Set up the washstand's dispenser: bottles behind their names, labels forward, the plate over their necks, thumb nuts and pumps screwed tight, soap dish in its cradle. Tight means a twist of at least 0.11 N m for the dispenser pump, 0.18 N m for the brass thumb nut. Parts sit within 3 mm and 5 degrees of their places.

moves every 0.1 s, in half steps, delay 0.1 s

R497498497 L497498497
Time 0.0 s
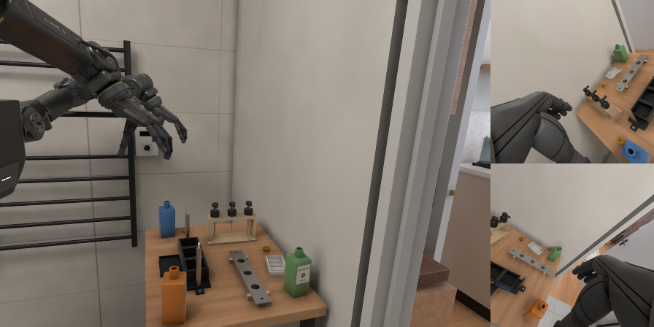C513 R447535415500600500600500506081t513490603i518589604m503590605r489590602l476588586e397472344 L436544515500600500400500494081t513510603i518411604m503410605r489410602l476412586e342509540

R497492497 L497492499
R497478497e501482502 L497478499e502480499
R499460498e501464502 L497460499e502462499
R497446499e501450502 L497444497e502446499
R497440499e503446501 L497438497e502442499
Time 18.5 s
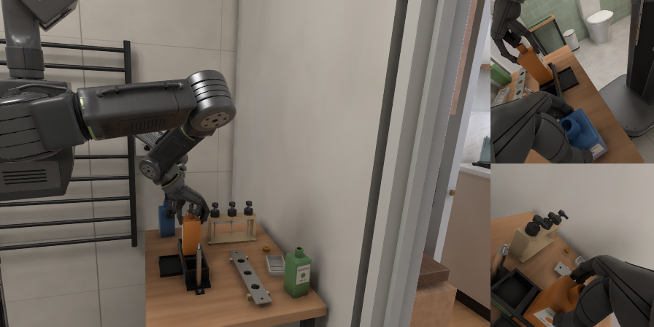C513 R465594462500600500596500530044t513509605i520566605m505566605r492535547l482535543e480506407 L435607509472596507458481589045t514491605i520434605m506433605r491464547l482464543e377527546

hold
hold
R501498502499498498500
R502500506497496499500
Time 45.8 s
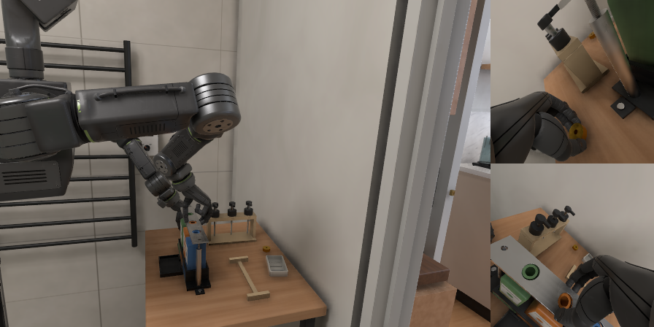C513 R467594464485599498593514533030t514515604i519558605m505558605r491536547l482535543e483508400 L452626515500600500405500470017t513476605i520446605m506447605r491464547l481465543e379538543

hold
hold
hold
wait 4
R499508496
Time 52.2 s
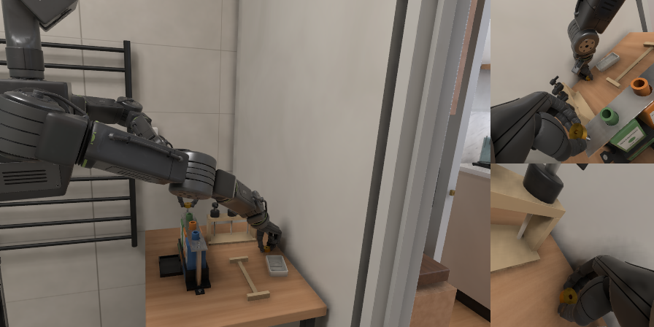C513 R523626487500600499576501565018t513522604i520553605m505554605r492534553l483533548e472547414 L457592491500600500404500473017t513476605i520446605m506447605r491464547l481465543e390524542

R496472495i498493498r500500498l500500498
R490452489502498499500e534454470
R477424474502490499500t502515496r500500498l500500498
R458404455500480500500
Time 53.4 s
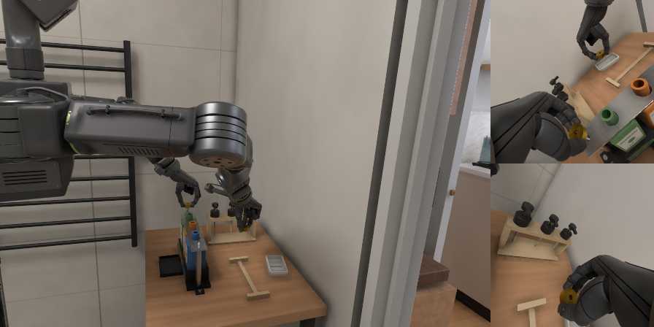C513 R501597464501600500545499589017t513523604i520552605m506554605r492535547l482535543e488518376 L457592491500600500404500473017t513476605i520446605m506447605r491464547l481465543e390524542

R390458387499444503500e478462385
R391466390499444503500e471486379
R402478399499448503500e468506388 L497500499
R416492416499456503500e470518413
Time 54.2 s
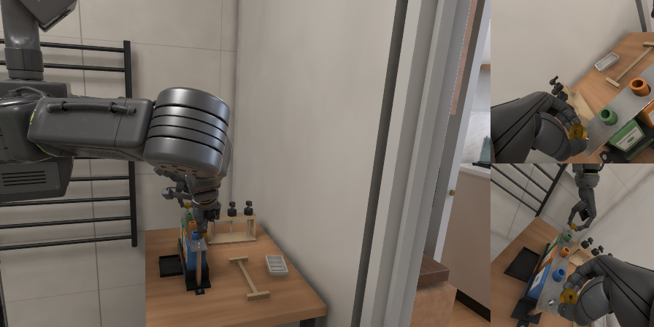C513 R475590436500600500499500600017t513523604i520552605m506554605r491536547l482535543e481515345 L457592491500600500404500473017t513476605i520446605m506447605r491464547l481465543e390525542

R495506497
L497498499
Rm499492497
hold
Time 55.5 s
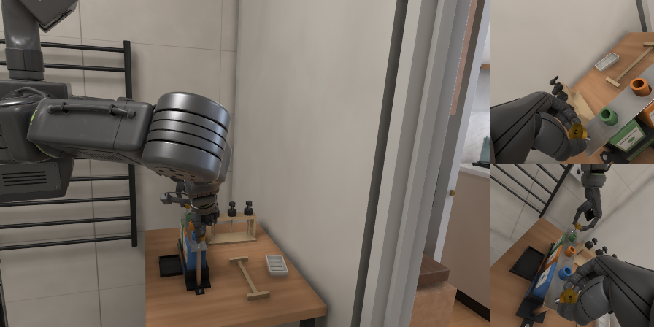C513 R474592435500600500497500600018t514522605i520552605m505553606r491536547l482535543e481516345 L457592491500600500404500473017t513476605i520446605m506447605r491464547l481465543e390525542

hold
R496500501 L498500501497500499500
R492500501499500498500 L496502501
R492504501 L496504501496500499500
R494508500 L497506499
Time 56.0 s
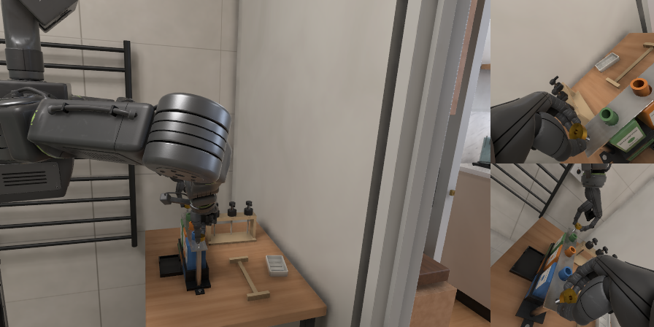C513 R474592435500600500497500600018t514522605i520552605m505553606r491536547l482535543e481516345 L457592491500600499404500473017t513476605i520446605m506447605r491464547l481465543e390525543

R496510499 L497508499
R498510501 L497510499
hold
R497504499
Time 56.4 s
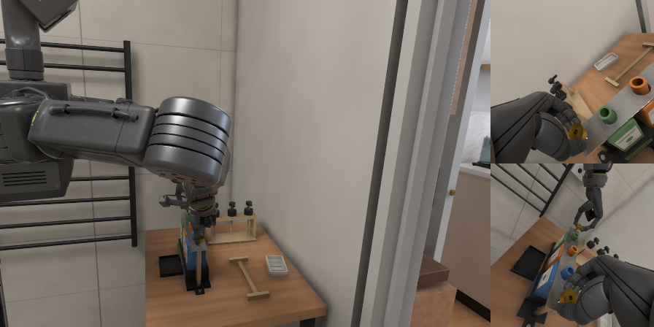C513 R473594435501600500497500600018t514522605i520552605m505554606r491536547l482535543e482517346 L456594491500600498404499473017t513476605i520446605m506447605r491464547l481465543e389526543

hold
hold
hold
R497506499 L499506498
R497514499500506500500t500516495i500494498 L499514498500506500500
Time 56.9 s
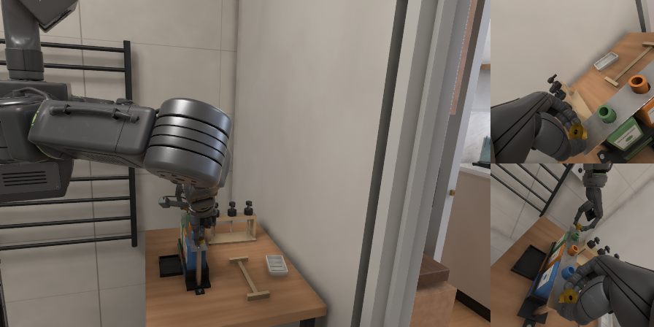C513 R473594435501600500497500600018t513522605i520552605m505554606r491536547l482535543e482517346 L456594491500600498404499473017t513476605i520446605m506447605r491464547l481465543e389526543

R497514499500534500500 L500514500500536500500
R498510501500568500500t500512497i499496499m500494498 L498510501500570500500t502484495i499509497m499506497e470472512
R498502501499596498500t500504499i499499499m500497499 L498504501500596500500t501494499i500503499m500502499e472452511
R501498502501606497500t501499500i499500500m500499500 L497500499499604498500t500501500i500499500m500499500
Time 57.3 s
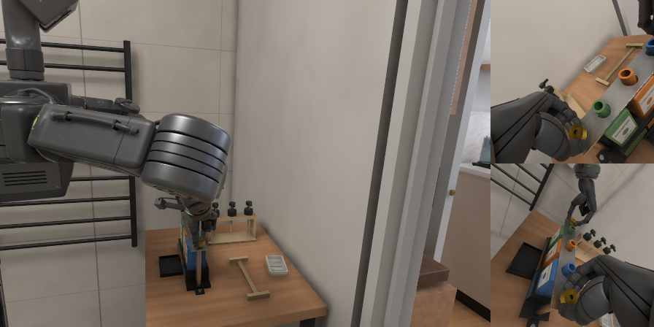C513 R473596435500600499516501599018t512523604i520553605m505555606r491536547l482535543e481522345 L456596491499600498400499493017t513477605i521446605m505447605r491464547l481465543e387526543

R503498501503584497500t502497500i500501500m500500499 L499498498499580498500i499499500m501499500
Rt501497500i500502500m500500499 L500498500499548496500t500502500i499499500m500499500
Rt501497500i500503500m500501499 Lt500503500i500499500m500498500
R498498501t500495500i500507500m500506500r500499501l500500501 L502496499t500506500i500495500m500494500r500501501l500500501
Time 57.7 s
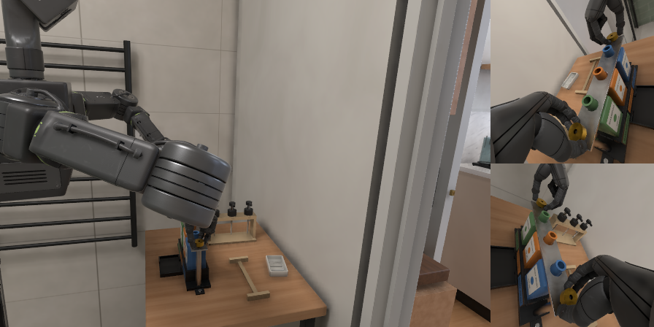C513 R473596436501600499554500584022t513520604i520555605m505556605r491536547l482535543e481530346 L457596491499600499406500534022t513479605i520443606m505445605r491464547l481465543e385518544

R500498513501504502500i500507500m500507500r500498503l501498502 L513496500502502499500t500506500i500494500m500493500
R505498528501502504500m500505500r500499505l500498504 L528498501t500504500r500500504l500501503
R507498535l500499503 L536498501t500501500r500501503l501502505
R509498535i500501500r500500502 L535498499502500499500r500501506l501501503
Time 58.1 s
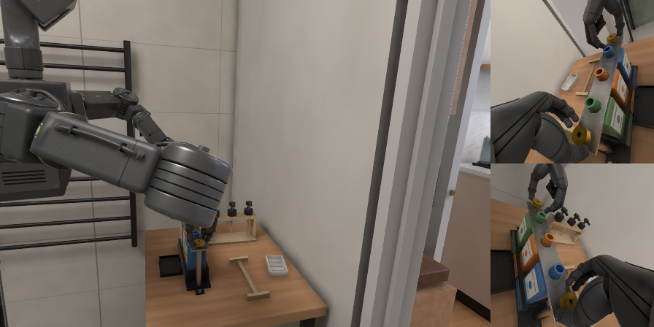C513 R474596438500600499557501582035t513515605i520562605m505563605r491534551l482533546e482531348 L459596491499600499406500535035t513486605i520438606m505438605r491465549l481465545e387517544

R514498529t500504500r500500502l501500501 L534498493
R521498525t500507500l501500501 L529498486t500492499r500501504l500500501
R526498515t499510499r500500502l500500501 L522498478t501489499r500500502
R528500503t497512499r500500502l500500501 L514498472t504488499l500500501
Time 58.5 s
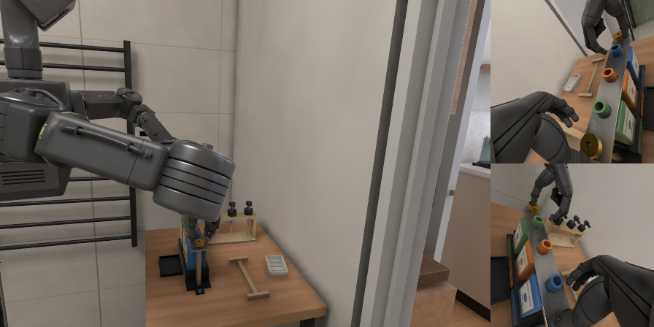C513 R475596443499600500557501582041t517509605i520562605m505563605r491534553l482533547e483532353 L463596491500600500406500535041t508491604i520437606m505438605r491466555l482466548e391517542

R528500489t494512499l500500501 L502498468t507488499l500500501
R522500478t491508499r500500502l501500501 L490498470t510489500
R511500469t491502499l501500501e494488475 L477498474t511493500
R498500467t492498500l500500501 L470498485t510500501l501500501
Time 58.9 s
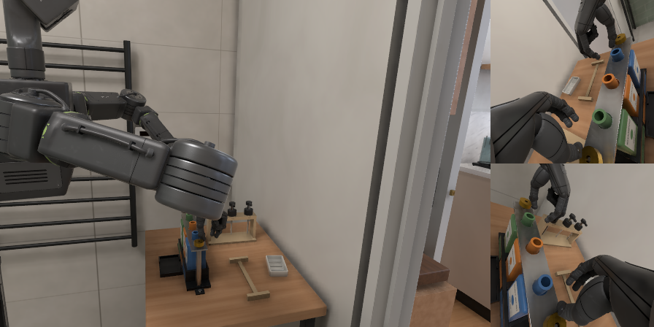C513 R480596442499600500557501582025t515525603i520562605m505563605r491534555l482533549e483531352 L465596488500600500407500536026t509476603i520437606m505438605r491466555l481466549e394517541

R486500471t494494501l500500501 L466500498t507505501
R479500475t497491501 L468502510t504508502e479498507
R474500483t500488502 L475502519t502510502l500501501
R470500493t502487502 L483502525t498513502
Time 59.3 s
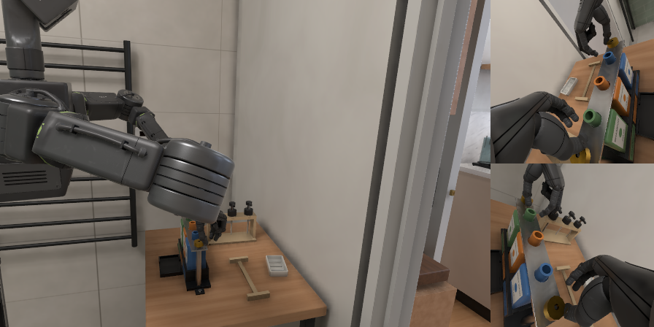C513 R479596438500600500557500582025t506525603i520562605m505563605r491534556l482533550e482530348 L461596487500600500406500535023t520473603i520437606m505438605r491466555l482466550e391518542

R470500505t505488502 L496502527t495515502
R474500517t507492501 L507500527t494514502
R485500526t509496501 L518500522t492511501
R497500528t507500500 L525500513t491504500
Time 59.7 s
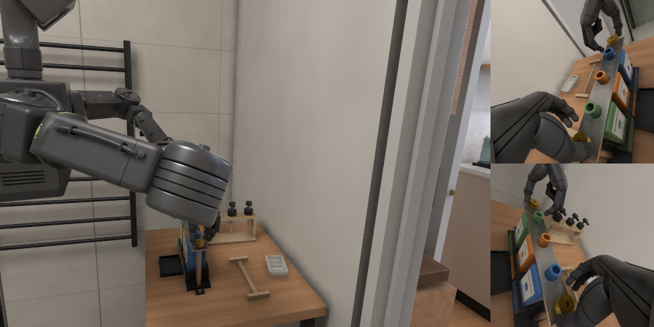C513 R475596438499600500557500582040t510510605i520562605m505563605r491534556l482533550e482531349 L460596490500600500406500535039t522489605i520437606m505438605r491466555l482467550e389517543

R509500527t505503500 L527500500t490499500
R518500522t502506500 L526500489t489494500
R523498513t500508500 L521500481t491489499
R527498504t498511500 L513500475t495486499
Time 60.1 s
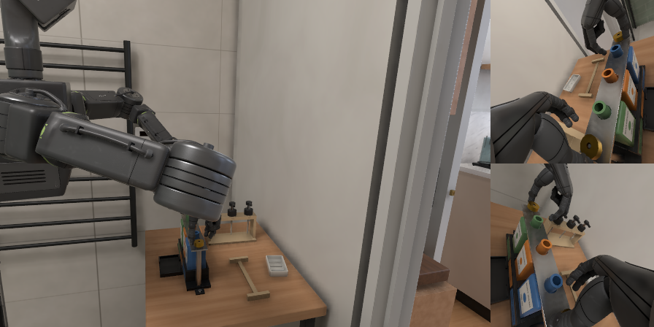C513 R475596443499600500557501582043t518507605i520562605m505563605r491534556l482533550e483531353 L463596491499600500406500535047t509497604i520437606m505438605r491466555l482467550e391516542

R525500492t495511499 L501498472t501484499
R523500480t493510499 L491498473t506485500
R514502470t492506499 L480498477t509488500
R501502464t490501500 L473498481t511492501
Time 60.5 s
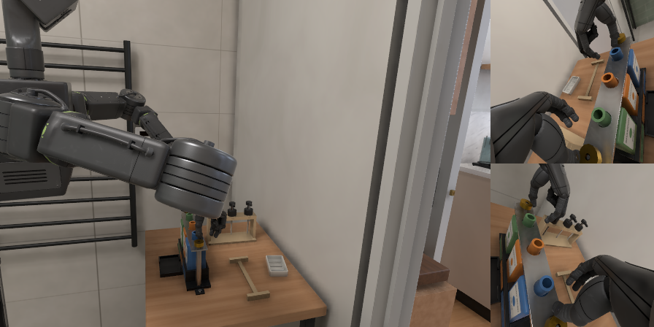C513 R479596443499600500557501582028t520522604i520562605m505563605r491534556l482533550e483531352 L464596488500600500406500535031t501481603i520437606m505438605r491466555l482467550e394517541

R489502466t489496500 L468498492t512498501
R477500469t490492501 L468500504t512505502
R470502480t494487502 L471502516t511511503
R468500492t499485502 L480502523t507516503
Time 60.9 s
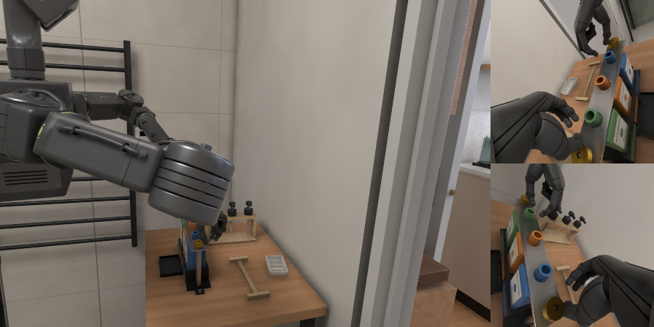C513 R479596438499600500557500582023t507527602i520562605m505563605r491534556l482533550e482530348 L461596487500600500407500536017t514467601i520437606m505438605r491466555l482467550e391518542

R470500505t502486502e505502509 L492502528t503521504
R476500516t505490502e508502525 L503502528t497523504
R485500526t507495501 L514502523t495523503
R497500530t505502500 L522504516t491520502
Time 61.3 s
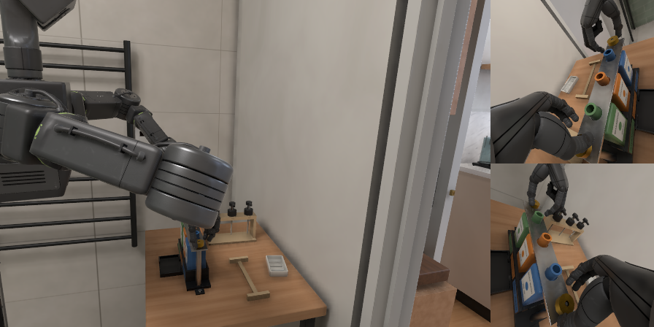C513 R475596438499600500557500582040t508510605i520562605m505563605r491534556l482533550e482531349 L460596489500600500406500535031t528481603i520437606m505438605r491466555l482467550e389518543

R509500529t505505500 L528502503t488511501e530492488
R518500524t503508500 L527500491t489502500
R523498513t502511500 L519500481t490495500
R527498504t499514499 L513500475t489488500
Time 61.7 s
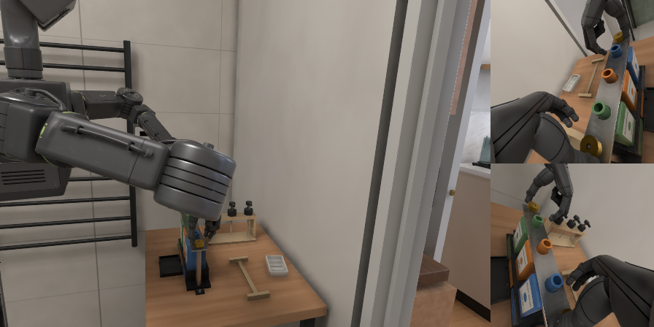C513 R475596442499600500557501582044t517506605i520562605m505563605r491534556l482533550e483531353 L463596490499600500406500535052t517502604i520437606m505438605r491466555l482467550e392517542

R527500493t495514499 L504498473t492483500
R525500481t493511499 L496498474t497480500
R516502472t491507499 L486498477t504478500
R503502465t491502499 L475498483t510478500
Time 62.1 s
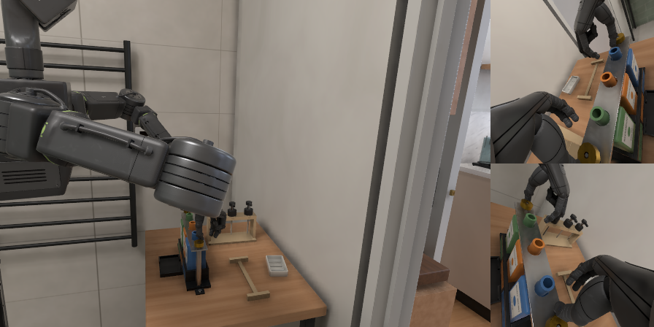C513 R479596443499600500557501582027t517523604i520562605m505563605r491534556l482533550e483531353 L464596488500600500406500535046t499496603i520437606m505438605r491466555l482467550e394517541

R489500466t492497500 L470498491t514479500
R479500469t494493501 L470498497t519482500
R474500477t497489502 L475498506t520487500
R470500485t500486502 L482498510t522491500
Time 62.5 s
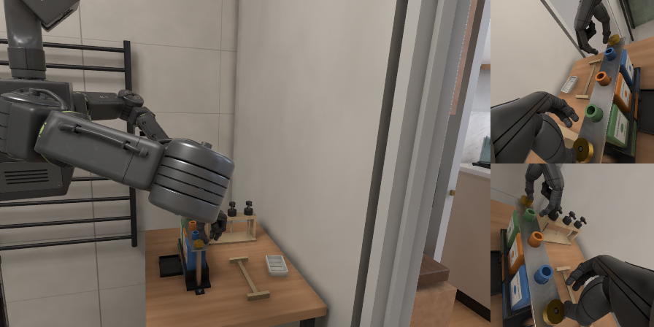C513 R479596439500600500557500582021t507529602i520562605m505563605r491534556l482533550e482530348 L461596489500600500407500536028t498478602i520437606m505438605r491466555l482467550e391518543

R474500490t504484503 L487498506t523495501
Rt507484503 L489498499t521499501
Rt511488502 Lt522502501
Rt512494501 Lt523504501
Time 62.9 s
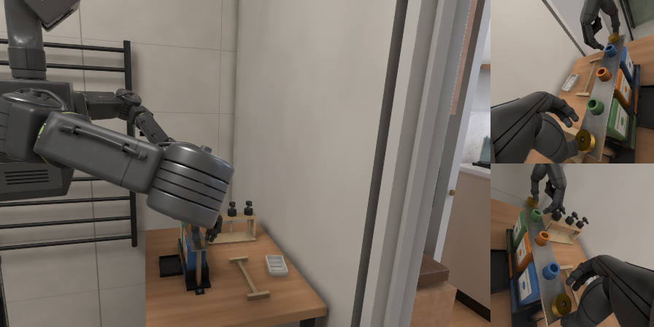C513 R476597438499600500556501583038t505512604i520562605m505563605r491534556l482533550e481531347 L460596491500600500407500536022t505472602i520437606m505438605r491466555l482467550e388517543

Rt510499500 Lt525507501
Rt503504500 Lt525507501
Rt499507500 Lt523501499
Rt497507500 Lt512497498
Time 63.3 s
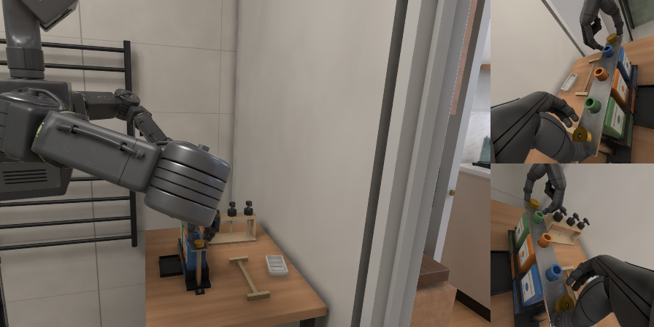C513 R475596438500600500556500583040t516510605i520562605m505563605r491534556l482533550e481531348 L459596490500600500407500536034t526484604i520437606m505438605r491466555l482467550e388518544

R503502497 Lt492501501
R504502499t498503500 Lt484502501
Rt498504499 Lt484501501
Lt488500500
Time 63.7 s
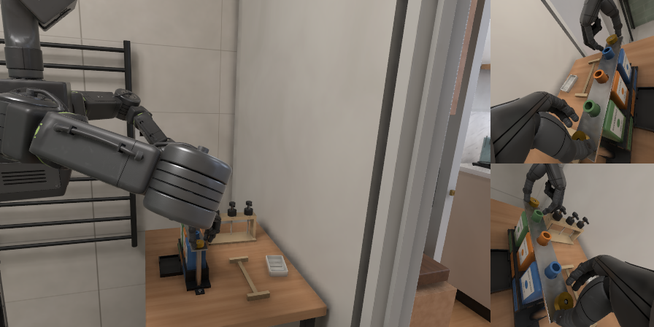C513 R475597437499600500557501582037t514513605i520562605m505563605r491534556l482533550e481531347 L459596489500600500406500535035t522485604i520437606m505438605r491466555l482467550e388518543

Rt498505499
Rt498505499 Lt490497500
R500500500t498506500
Lt492495499
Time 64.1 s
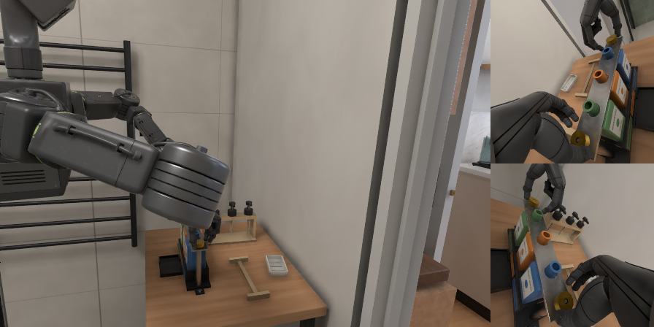C513 R475597437499600500557501582036t513514604i520562605m505563605r491534556l482533550e481531347 L459596490500600500406500535038t514488605i520437606m505438605r491466555l482467550e388518543

Rt498507499 Lt495494499
Rt498507499 Lt496493499
Rt498507499 Lt498493499
Rt498508499 Lt499492499
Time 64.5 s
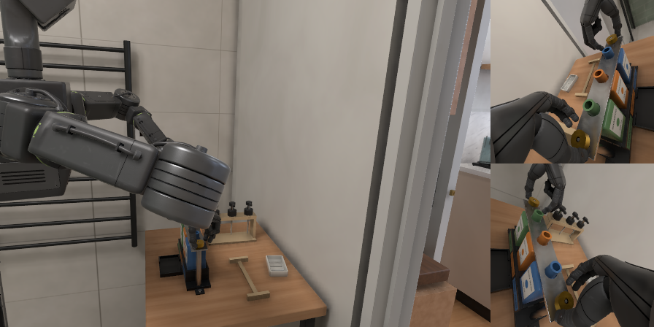C513 R475597437499600500557501582036t513514605i520562605m505563605r491534556l482533550e481531347 L459596490500600500406500535037t509487605i520437606m505438605r491466555l482467550e388518543

Lt500492499
R501498502 L503498501t501492499
R497498509t498508499 L511498507t502491499
R495498518t498509499 L518498511
R498498526 L526498508t501491498
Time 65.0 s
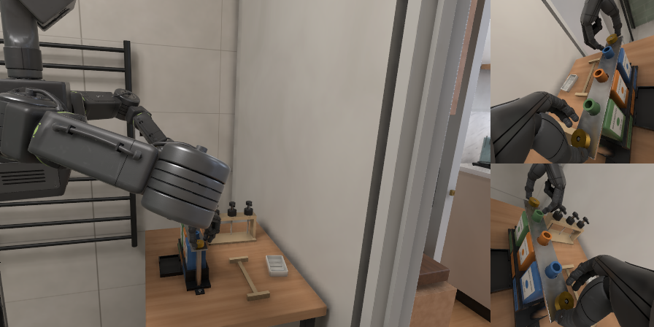C513 R475597437499600500557501582036t512514605i520562605m505563605r491534556l482533550e481531347 L459596490500600500406500535036t510486605i520437606m505438605r491466555l482467550e388518543

R505500530t501511499 L530500503t501489498
R514500529t503514498e512494530 L531500492t503488498
R521500525t505518498 L527498485499500498500
R526498517t504523498 L517498475t507490499
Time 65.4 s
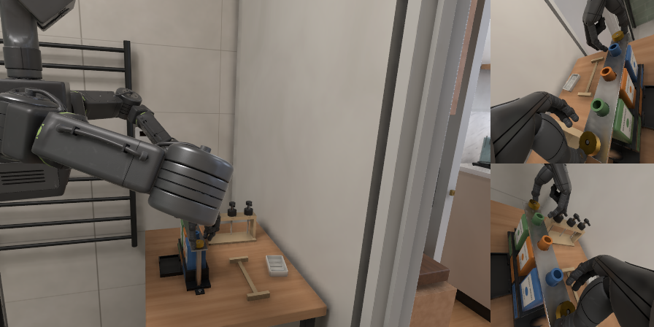C513 R475597440499600499557501582045t510505605i520562605m505563605r491534556l482533550e483532351 L463596491500600500406500535035t507485604i520437606m505438605r491466555l482467550e391517542

R530498507t500528497 L508500474t508493500e520504491
R530500495501500497500t494528496 L496500474t508498501
R523500480t492518496 L486500477t506502501
R507500470t495499500 L477498482t503504501
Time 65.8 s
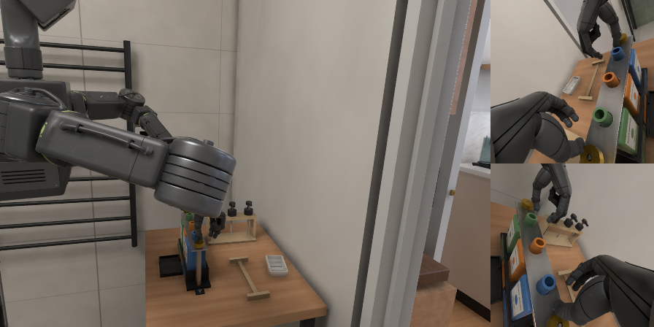C513 R479597443499600499557501582024t517526603i520562605m505563605r491534556l482533550e483530353 L465596488500600499406500535025t514475603i520437606m505438605r491466555l482467550e394518541

R493498471t498488503 L470498491t501506501
R483498474t498486503 L468500504t500508501
R474498479t500489502 L471500516t498509501
R467500481t502487502 L478502524t496511502
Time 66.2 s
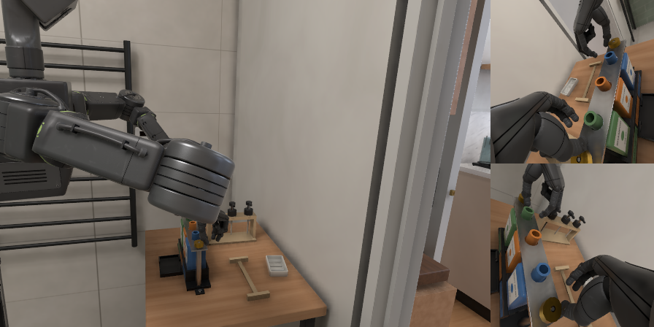C513 R480597438500600500557500582024t511526603i520562605m505563605r491534556l482533550e482530348 L462596486500600500406501535025t518475603i520437606m505438605r491466555l482467550e392519542

R462500487500488500500t503490502i500498500m500498500 L486502528t493514502
R470500493500460500500 L497502530t491515502
R480502498498430501500t503499500 L509502529t489513501
R491502499498406501500t500503500e505440496 L524500522t488507500
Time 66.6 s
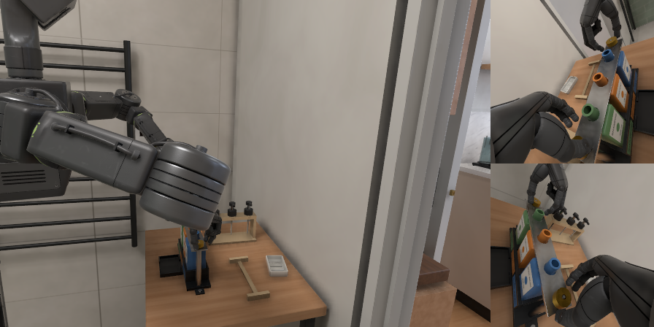C513 R475597435500600500551500586035t513514605i520561605m505562605r491534556l482533550e481530345 L459596489500600500406500535035t521485605i520437606m505438605r491466555l482467550e389518543

R497500499500396500500t499504499e514422517 L530500507t489500499
R501498496503394501500 L527498493t494498499
R503498495504398501500m501500500e516458529 L522498484t499495499
R503498497504398499500 L515498481t504494500
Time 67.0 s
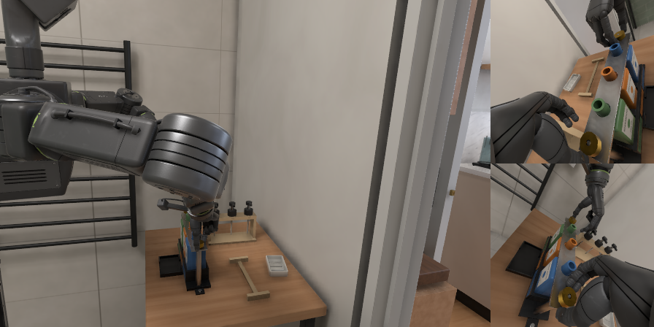C513 R474597435499600498501502600030t513517604i520560605m505560605r491534556l482533550e482520346 L463597491500600500406500535041t507491604i520437606m505438605r491466555l482467550e391517542

R502498499504394499500t500502500i500498500m500498500 L509498476t506492500
R496498499503396501500t500507500i500496500m500496500 L501498470t508491501
R493498498503406503500i500496500m500496500 L491498465t510491500
R493498498503434503500t500504500i500501500m500496500 L474498466t513491501
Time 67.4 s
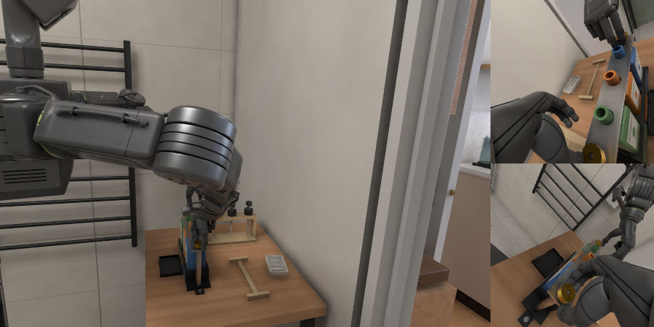C513 R475597435501600499450502586026t512520604i520559605m505558605r491534556l482533550e483521350 L465597489500600500406500535038t504488604i520437606m505438605r491466555l482467550e394518541

Rt500503500m500496500 L463498470t517491501
R494498496503482501500t500499500i500499500m500501500 L453498484t520493501
Rt501514496i499492499m500495498r500500498l500500499 L451498497e468502512
Rt503527489i498485496m499488495l501500498 L456498512t526501502
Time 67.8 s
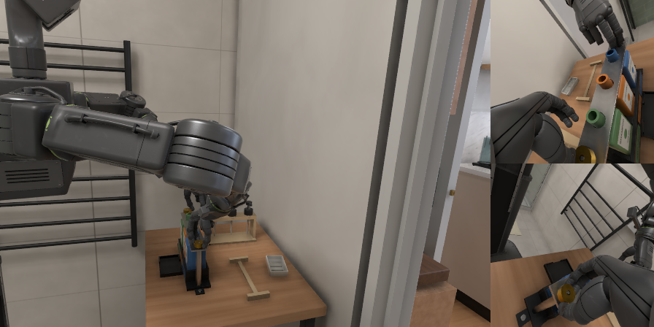C513 R475597436500600500428500569021t513523604i520559605m505555605r491534556l482533550e484524353 L463597487501600500407501536027t496477601i520437606m505438605r491466555l482467550e392519542

Rt504535482i498480493m499484492r500500497 L464498520499494503500t528506503i500502500m500502500
Rt504531485i498482494m499488494l501500498 L472498517499474503500t527513504
Rt505524490i498483495m500491496r500500498l501500498 L477498507501450502500t526519505
Rt508522490i498481494m500491496r500500498l500500498 L479498499500428500500t525524505
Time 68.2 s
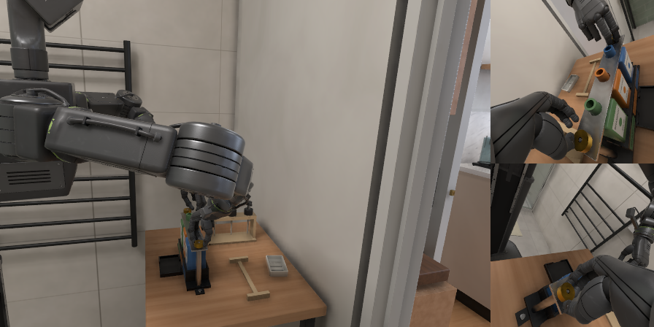C513 R475597436499600501427499568011t509530602i520558605m505550603r492534553l483533548e484524353 L460597491500600500406500533011t505462598i520439606m505439605r491466555l482467550e387518544

Rt509524488r500500498l500500498 L480500492500416500500t516516507i500504500m500502501e517548493
Rt509525488i498481493m500490496r500500498l500500498 L483504487499418498500t508510506i500506500m500504500e530542488
Rt510523491i497484495m500492498r500500498 L489508487499428498500t506506504i500506500m500505500
Rt512520492i497488496m500494497r500500498l500501498 L497512490499450498500t506504503i500506500m500506500
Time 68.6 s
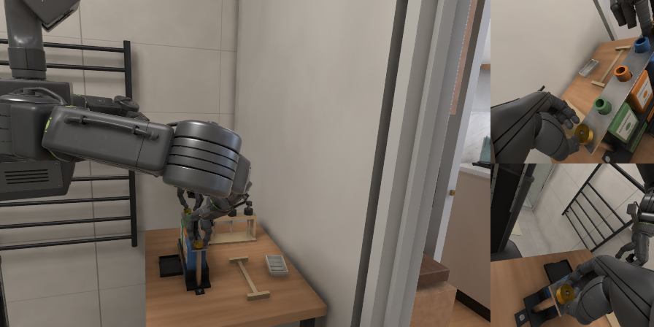C513 R475597436500600501427500568011t506529603i521555605m505549603r492534551l482533545e484524354 L457595492500600500400500495015t507469602i520442606m505441606r491466555l482467550e386524544

Rt514517494i497489497m500495498r500501498 L498512494498470501500m500505500
R495498491498500501500t514513496i498491497m500496498 L498512494t509496500i499506498m500504498r500500499l501500499
Rt513511497i498492498m500497499r500501499l500501499 Lt510486495i498510496m499507496r500500497l501500498
Rt511510497m500498499r500501499 L498512492500498500500
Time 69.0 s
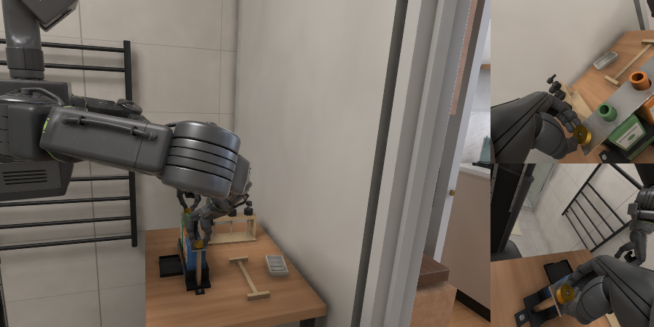C513 R475597436500600501427499568013t508528603i520556605m505550604r492534548l482534543e484524354 L457595492500600500403500474008t504468602i520447606m505448605r491466555l482467550e390527542

Rt510510497 L498512494t510489497l501500498
Rt510511497r500501499 Lt510491498m500503499r500500498l501500498
Rt511513496i499489497m500497499 Lt511493499i499507498m500502500r500500498
Rt512515495i499488496m500496498 Lt511494499i499506498r500500498l500500498
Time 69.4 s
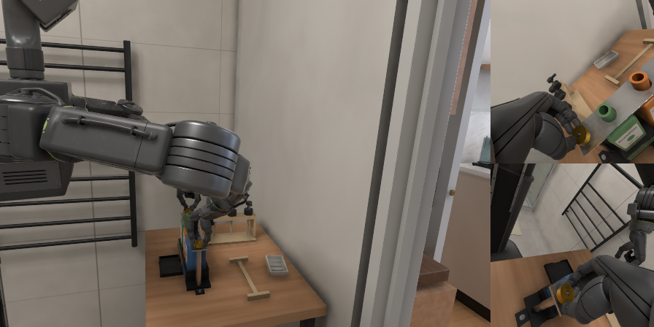C513 R475597436500600501427500568014t509527604i519557606m505550604r492535547l482535543e485524354 L457595491500600500404500473004t503466601i520448605m505450603r491466552l483467547e390527542

Rt512516495 Lt510495500i499506499m500501500r500500498l500500498
R493500492498504501500 L498510494t510497501i499505499r500500498
R493500492498530501500t512517494i498487496 L498504494m501500500r500499498l500499498
R495500491498560501500e492476469 L496496495t510498501i499504499r500499498
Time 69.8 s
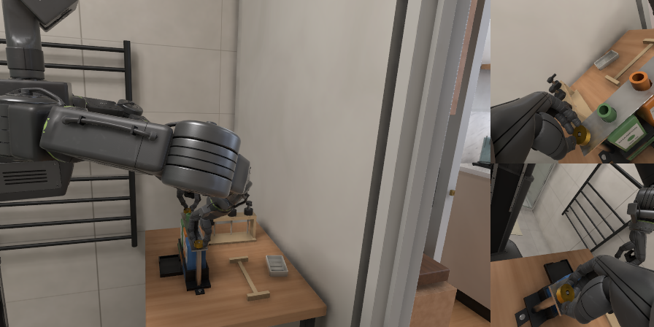C513 R475597436500600501427500569013t510527604i520557606m504550604r492536547l482535542e485524354 L457595491500600500404500473005t503466601i520448605m505450604r492466550l482467545e390527542

R495500491500586500500 L496488495t510500501i499503499m500499500
R493500492500598500500e489466466 L496482495t510500501i499502499m500498500r500499499l500499500e497500499
R491500492501602502500e487480466 Lt509504502i499500500m500496501r500500501l500500501e502488499
R487500494503602503500t509518493m500497499 L498486492t508509502i500494500m500493501r500500503l500500503
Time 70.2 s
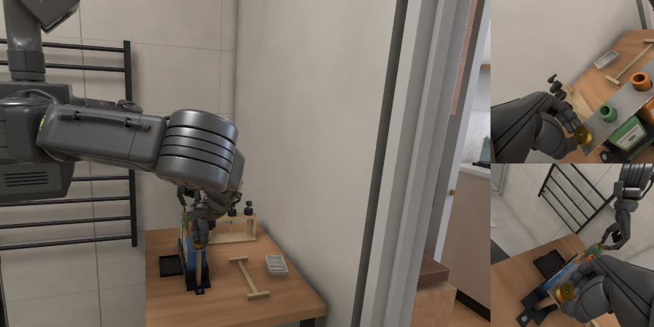C513 R475597435501600499457502590013t512527604i519557605m505549603r492536547l482535542e483520349 L457594492500600500404500473008t505469602i520449605m505449604r492465548l482466544e390527542

R488500495503602503500 Lt503513501i500490500m500491501r500501507l500501506
R489500497504604501500 Lt501511501i500491500
R491500499504606499500 Li500495500
R492498501504606499500t504517494i500488497m500494498
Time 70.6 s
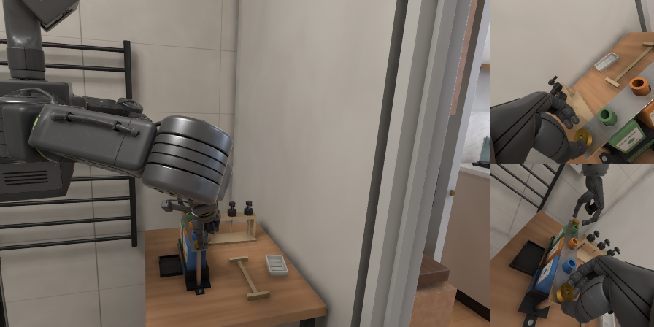C513 R475597435499600498508502600013t511528604i519558605m504550604r492536547l482535542e481523344 L457593491500600500404500473028t512480604i520440605m505440605r492466554l482467549e390525542

R492498502504608499500e502560527
R495498504504604499500e509554548
R495498504504594499500t509514495m500493496
R495498504501582497500t509512497i498492498m500495498
